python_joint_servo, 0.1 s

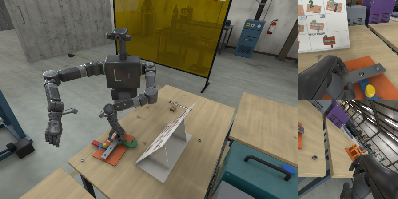R joints 93 58 -98 84 59 -29 25, 656 -344 96, 37 -7 -93, 89 31 33, 21, tips 16 22 107, 17 72 108, 6 44 74, -10 40 66, -21 39 60. L joints 82 0 -94 73 33 -93 149, 601 -44 27, 47 -25 -84, -47 -88 -1, 16, tips 16 -25 107, 17 -67 109, 6 -45 63, -10 -43 56, -22 -42 51. Torso joints 275. Base. Camera 1277 63 818, -82 11 -56, 10 99 6
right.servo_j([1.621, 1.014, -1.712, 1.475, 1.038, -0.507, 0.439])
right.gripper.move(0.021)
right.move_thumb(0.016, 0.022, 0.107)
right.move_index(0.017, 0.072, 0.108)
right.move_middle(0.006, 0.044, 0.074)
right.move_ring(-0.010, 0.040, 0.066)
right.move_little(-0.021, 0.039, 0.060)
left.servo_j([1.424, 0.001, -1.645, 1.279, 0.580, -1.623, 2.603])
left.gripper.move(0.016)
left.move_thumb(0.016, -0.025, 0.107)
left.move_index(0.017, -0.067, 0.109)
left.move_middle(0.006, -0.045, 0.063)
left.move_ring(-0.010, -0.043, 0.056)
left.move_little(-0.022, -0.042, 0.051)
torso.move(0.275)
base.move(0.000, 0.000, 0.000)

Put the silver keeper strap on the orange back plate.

right.servo_j([1.620, 1.013, -1.712, 1.474, 1.039, -0.507, 0.438])
right.move_thumb(0.017, 0.021, 0.107)
right.move_index(0.016, 0.072, 0.108)
right.move_ring(-0.010, 0.041, 0.065)
right.move_little(-0.021, 0.039, 0.059)
left.servo_j([1.428, 0.001, -1.639, 1.279, 0.584, -1.626, 2.597])
left.gripper.move(0.013)
left.move_thumb(0.016, -0.024, 0.107)
left.move_index(0.017, -0.068, 0.109)
left.move_little(-0.021, -0.042, 0.051)
